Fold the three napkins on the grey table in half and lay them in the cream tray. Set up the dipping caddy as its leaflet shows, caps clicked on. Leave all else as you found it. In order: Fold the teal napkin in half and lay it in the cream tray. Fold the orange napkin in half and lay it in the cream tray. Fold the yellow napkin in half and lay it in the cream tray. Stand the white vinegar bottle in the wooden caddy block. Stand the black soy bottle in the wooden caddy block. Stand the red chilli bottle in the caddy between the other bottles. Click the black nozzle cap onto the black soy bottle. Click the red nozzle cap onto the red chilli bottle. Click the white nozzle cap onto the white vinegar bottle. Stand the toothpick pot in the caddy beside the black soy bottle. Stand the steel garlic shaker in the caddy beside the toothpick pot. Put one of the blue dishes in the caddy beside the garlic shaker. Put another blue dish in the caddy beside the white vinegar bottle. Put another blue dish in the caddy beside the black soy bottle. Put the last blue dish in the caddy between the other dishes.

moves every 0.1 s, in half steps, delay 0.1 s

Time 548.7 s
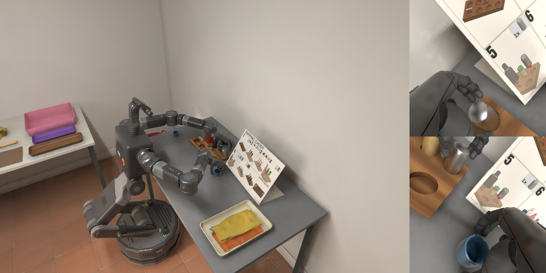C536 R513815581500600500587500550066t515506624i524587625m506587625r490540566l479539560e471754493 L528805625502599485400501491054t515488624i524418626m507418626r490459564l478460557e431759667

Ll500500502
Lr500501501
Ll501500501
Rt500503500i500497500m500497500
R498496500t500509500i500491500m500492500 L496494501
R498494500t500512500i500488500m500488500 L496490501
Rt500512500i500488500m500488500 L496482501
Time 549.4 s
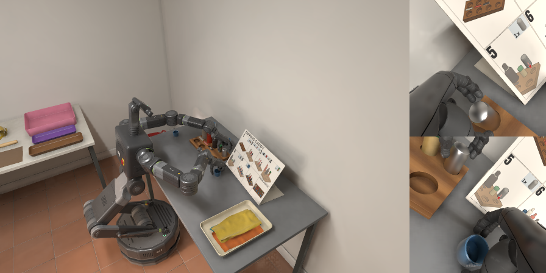C536 R513815581500600500587500550055t515512624i524581625m506582625r490540566l479539560e471754493 L528805625502599485400501491054t515488624i524418626m507418626r490460566l479460559e431759667

Rt500510500i500493500m500490500 L496474501t500501500
Rt500498500i500499500m500501500 L496466501
Rt500505499i499498500m500498499r500500499l500500499 L494458501i500499500m500499500
Rt501513498i499494499m500494498r500500497l500500498 L491444506t500501500
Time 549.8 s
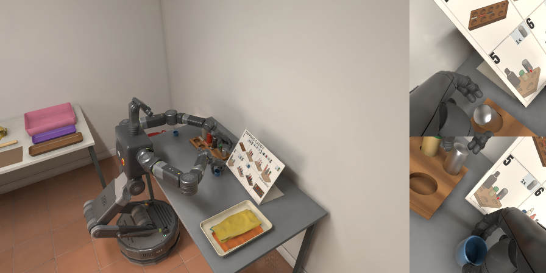C536 R513815581500600500587500550044t515516625i524575626m506576626r490540566l479539560e471754493 L527800625502599485400500491055t515488624i524418626m507418626r490460566l479460559e431757667

Rt501519496i499491498m500491497l501500497 L485430514502496502500t500501500e493460506
Rr500500497 L473422528504490501500e488448519
Rt501519496i499490498m500489497r500500497l501501497 L462422543504486501500t500501500i500499500m500499500e479448535
Rr500500497 L459438556504484501500t500501500e473458545
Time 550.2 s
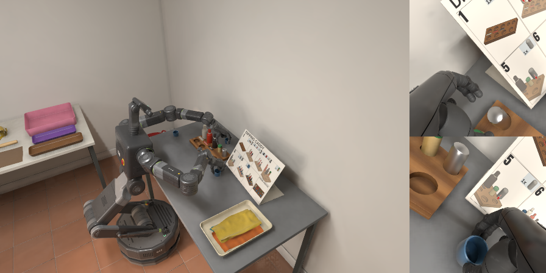C536 R513815581499600500587500550040t516519624i524574625m506575625r490540563l479539557e471755493 L524788629502599486401500487057t515489624i524418626m507417626r490460566l479460559e429750669

R497496503r500500497l500500498 L458458562504484501500t500501500i500499500e473472547
Rr500500497l500500498 L460474570505486503500t500501500e471478547
L460478578505486503500t500501500i500499500m500499500
Rr500501498l500501498 L459480585504484501500
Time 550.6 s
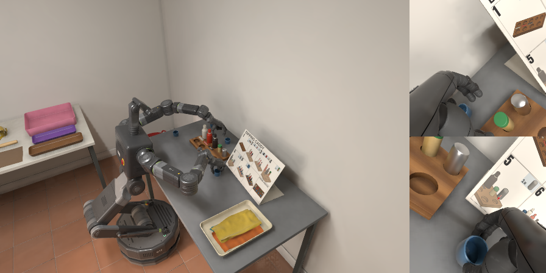C536 R513815581499600500587500550040t516518624i524573625m507574625r491540559l479539553e471755493 L516779644502599490403500476059t515490624i524416626m507416626r490460566l479460559e422742682

L461484591504484501500t500501500i500499500m500499500
L461486595504484501500
Rm499490498r499501499l500501499 L462488596505484503500t500501500i500499500m500499500e461492545
R498494500 L463492594505484503500e462492541
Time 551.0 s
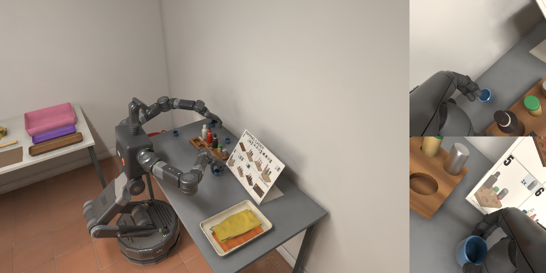C536 R513815581500600500587500550040t516518624i524573625m506574625r490541558l479540552e471754493 L510777662503600493406500465060t515491624i524416626m507416626r490460566l479460559e414741693

R498488500 L467494591502484502500t500501500i500499500m500499500e467492536
R498476500r500501499l500501499 L472500588502484502500t500501500
R497468503 L479502589502484502500t500501500i500499500m500499500
R495462507500504498500e503484505 L485508591505484503500t500501500
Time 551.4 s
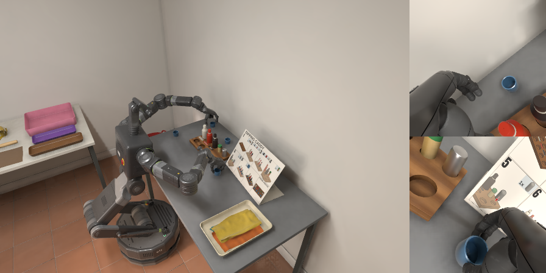C536 R513812581499600500587500550040t516518624i524573625m506574625r490542557l478542551e471754493 L505777677503600495410500457062t515492624i524415626m507415626r490460566l479460559e409740698

R492464512500508498500e510478516 L492516594505482503500t500501500i500499500m500499500
R491466524500520500500e519476531 L498522593504482501500t500501500
R487470536500530500500e531474548 L502530594502482502500t500501500i500499500m500499500
R486476546500536500500 L505532595502484502500t500501500
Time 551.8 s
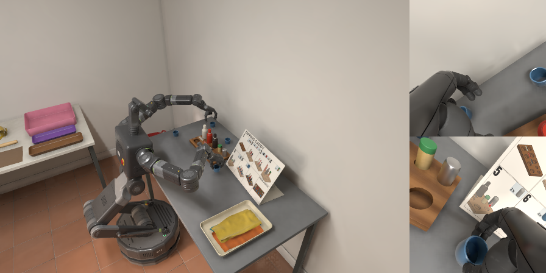C536 R512806585500600500592500539040t516518624i524573625m506574625r490542556l478542551e474750498 L505781697501600498416500445064t515492624i524414626m507414626r490460566l479460559e406743702

R484480551500538498500 L506536593502484502500
R486488548498538500500 L507538589504486501500
R488494546498536500500 L508540582502488500500t500501500
R488498548500536500500 L505544581502490500500
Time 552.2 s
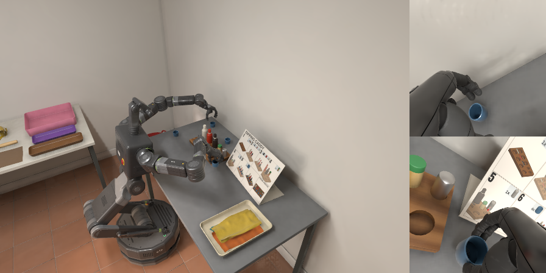C536 R510803594500600500598500518040t516518624i524573625m506574625r490542556l478542551e480746508 L507788713500600499421500438064t515493624i524413626m507413626r490460566l479460559e407747702

R488498550500536500500 L505550581502492500500
R489498552500536500500 L505560577502494500500
R491498551500534500500t500519496r500501499e518482590 L505566571502494498500
R493498551500532500500 L503566551
